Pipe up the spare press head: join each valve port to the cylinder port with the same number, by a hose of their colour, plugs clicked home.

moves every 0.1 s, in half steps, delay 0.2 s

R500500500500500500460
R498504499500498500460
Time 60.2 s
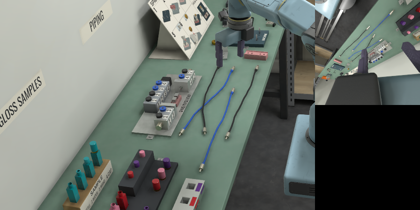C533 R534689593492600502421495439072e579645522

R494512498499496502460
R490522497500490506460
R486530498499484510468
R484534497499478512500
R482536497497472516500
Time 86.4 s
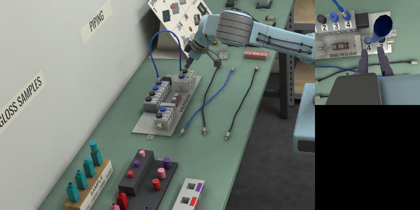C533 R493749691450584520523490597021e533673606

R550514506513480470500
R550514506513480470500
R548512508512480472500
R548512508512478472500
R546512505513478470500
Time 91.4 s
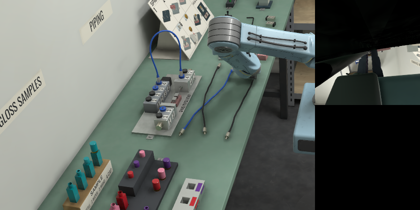C533 R561772708530560575407500537008e526683616

R486472492493512517500
R468472482492516521500
R451474475489520524500e509518426
R435478466488522528500e508528423
R432480463488522528500
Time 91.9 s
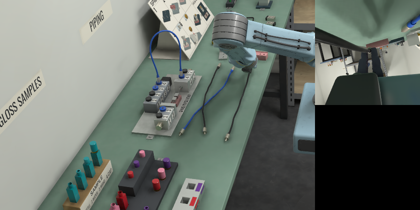C533 R556765705528568567412490547008e530677611

R426482460486522527500
R426484462486522527500
R428484462485522529500
R428482462487522530500
R432482463488520528500
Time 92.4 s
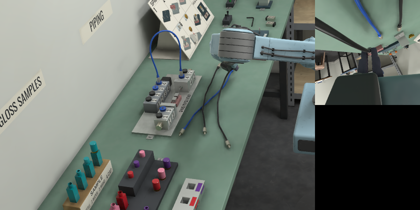C533 R536760695521582553429475566008e533682595

R431482465486520527500
R433482466486522527500
R433480466488522528500
R433480466488520528500
R433482466487520530500e506494493
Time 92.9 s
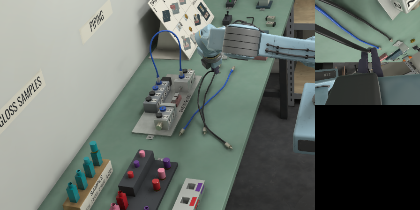C533 R517755685507591540451468581008e536678592

R432482468488522528500
R430482467488522528500
R430482467486520527500
R430482467485520529500
R428482469487522530500
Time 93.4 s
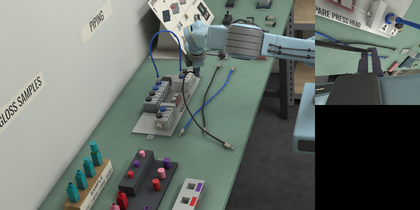C533 R499750675489595529478469592008e538677590

R424482467488522528500
R422484467488522528500
R422484469488522528500
R421486471487520530500
R422490473487520530500
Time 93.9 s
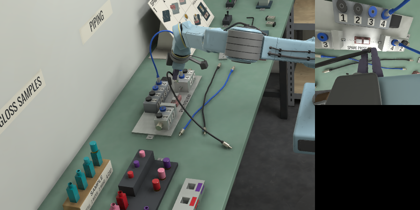C533 R478745666469593522504478597008e537678588

R426492476488522528500
R433498478488522528500
R448506487488518526500
R466514494492514521500
R481518501494512513500
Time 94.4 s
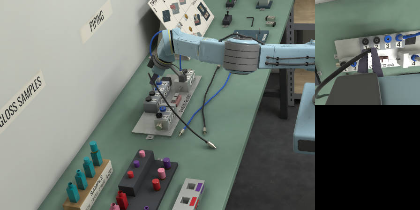C533 R458743659450584520527494596008e535686586

R490516499496506507500
R498510501
hold
hold
hold
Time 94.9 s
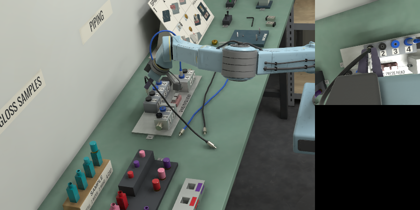C533 R454747659444581520534500594008e533691586

hold
R498508499
R497516497e498506501
R497516497e501494504
R498512499e500490506
